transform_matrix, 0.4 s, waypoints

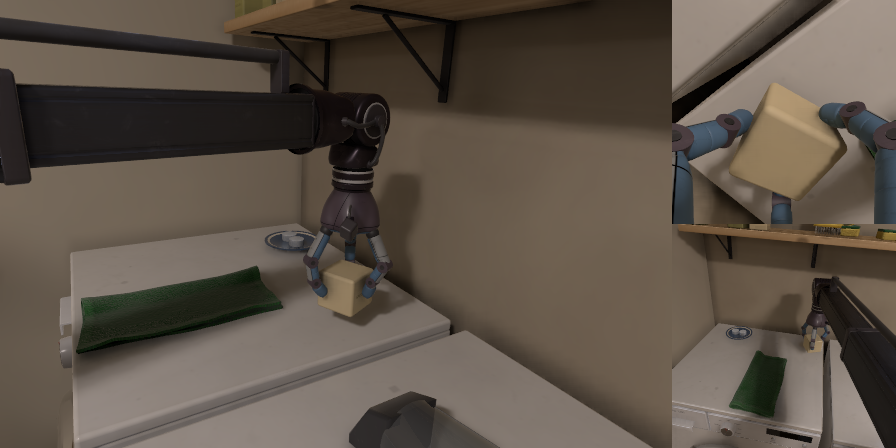R 270 -940 80, 0 0 -100, 90 43 0, 63, tips 0 -36 145, 37 19 146, -37 18 146. Camera -232 -607 362, 81 -50 -30, -51 -86 4
matrix: -0.430 0.903 0.001 0.270 0.903 0.430 0.002 -0.940 0.001 0.002 -1.000 0.080; gripper: 0.063; thumb: 0.000 -0.036 0.145; index: 0.037 0.019 0.146; middle: -0.037 0.018 0.146

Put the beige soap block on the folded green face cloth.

matrix: -0.157 0.988 -0.001 0.377 0.988 0.157 -0.001 -0.807 -0.001 -0.002 -1.000 0.081; gripper: 0.049; thumb: 0.000 -0.026 0.143; index: 0.014 0.010 0.139; middle: -0.014 0.010 0.139
